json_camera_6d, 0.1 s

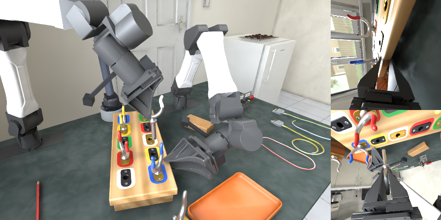R -47 11 494, 60 67 44, -12 -46 88, 10. L 10 138 525, -84 50 -22, 33 78 53, 24. Camera 1191, 1 -88 -48
{"right": {"position": [-0.047, 0.011, 0.494], "rotation": [-0.792, 0.578, 0.196, -0.122, -0.465, 0.877], "gripper": 0.010}, "left": {"position": [0.010, 0.138, 0.525], "rotation": [-0.435, -0.367, 0.822, 0.333, 0.783, 0.526], "gripper": 0.024}}

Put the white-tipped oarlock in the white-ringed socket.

{"right": {"position": [-0.058, 0.038, 0.460], "rotation": [-0.785, 0.603, 0.138, -0.191, -0.449, 0.873], "gripper": 0.000}, "left": {"position": [0.010, 0.138, 0.525], "rotation": [-0.434, -0.366, 0.823, 0.334, 0.783, 0.524], "gripper": 0.014}}
